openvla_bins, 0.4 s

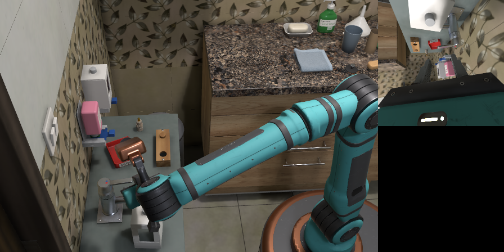R -143 165 1191, -34 0 94, -87 37 -32, 48. Camera 1202, 0 -70 -72

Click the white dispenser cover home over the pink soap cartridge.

145 169 119 145 148 166 97
